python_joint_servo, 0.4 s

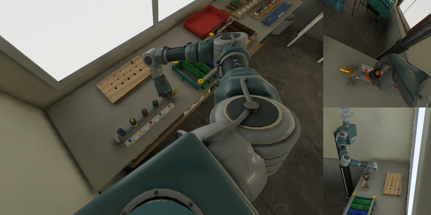R joints 59 51 -89 86 95 -95 -143, 397 -265 108, 0 1 -100, -100 5 0, 24, tips 15 28 124, 24 68 125, 6 67 125, -9 40 60, -21 39 55. Torso joints 905. Base. Head -34 66. Camera 104 -39 753, 33 -23 -91, -57 -82 0
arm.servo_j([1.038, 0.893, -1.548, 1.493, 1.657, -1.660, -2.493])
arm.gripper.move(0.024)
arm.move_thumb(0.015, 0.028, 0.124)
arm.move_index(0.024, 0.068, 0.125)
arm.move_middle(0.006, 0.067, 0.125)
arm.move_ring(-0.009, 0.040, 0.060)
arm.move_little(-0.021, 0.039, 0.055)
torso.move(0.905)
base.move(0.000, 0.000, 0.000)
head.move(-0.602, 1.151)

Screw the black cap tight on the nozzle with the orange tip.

arm.servo_j([0.905, 1.068, -1.406, 1.516, 1.914, -1.316, -1.976])
arm.gripper.move(0.010)
arm.move_thumb(0.016, 0.043, 0.120)
arm.move_index(0.023, 0.060, 0.123)
arm.move_middle(0.006, 0.059, 0.122)
arm.move_ring(-0.009, 0.041, 0.057)
arm.move_little(-0.021, 0.040, 0.052)
